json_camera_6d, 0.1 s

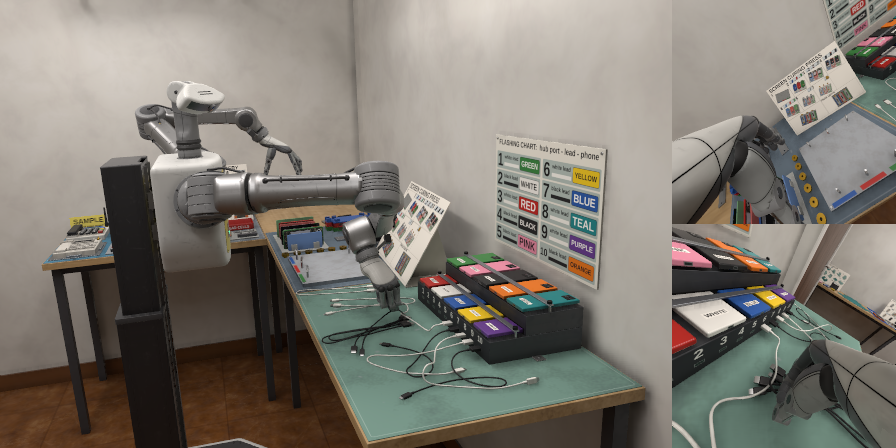R 152 235 1526, 17 94 31, 39 23 -89, 0, tips 19 45 123, 20 56 124, 7 47 77, -11 44 69. L -195 -178 2008, 5 97 24, -97 11 -22, 104, tips 9 10 133, 25 -112 135, 6 -113 135, -11 -113 131. Base. Camera 633, -5 -97 -24
{"right": {"position": [0.152, 0.235, 1.526], "rotation": [0.907, -0.272, 0.322, 0.386, 0.226, -0.894], "gripper": 0.000, "thumb": [0.019, 0.045, 0.123], "index": [0.020, 0.056, 0.124], "middle": [0.007, 0.047, 0.077], "ring": [-0.011, 0.044, 0.069]}, "left": {"position": [-0.195, -0.178, 2.008], "rotation": [0.238, 0.222, -0.946, -0.970, 0.105, -0.219], "gripper": 0.104, "thumb": [0.009, 0.010, 0.133], "index": [0.025, -0.112, 0.135], "middle": [0.006, -0.113, 0.135], "ring": [-0.011, -0.113, 0.131]}, "base": [0.000, 0.000, 0.000]}

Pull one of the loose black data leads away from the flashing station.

{"right": {"position": [0.132, 0.220, 1.536], "rotation": [0.870, -0.288, 0.399, 0.465, 0.212, -0.860], "gripper": 0.000, "thumb": [0.020, 0.055, 0.119], "index": [0.021, 0.046, 0.119], "middle": [0.007, 0.047, 0.074], "ring": [-0.011, 0.044, 0.066]}, "left": {"position": [-0.195, -0.178, 2.008], "rotation": [0.238, 0.223, -0.945, -0.970, 0.106, -0.219], "gripper": 0.104, "thumb": [0.009, 0.010, 0.133], "index": [0.025, -0.112, 0.135], "middle": [0.006, -0.113, 0.135], "ring": [-0.011, -0.113, 0.131]}, "base": [0.000, 0.000, 0.000]}
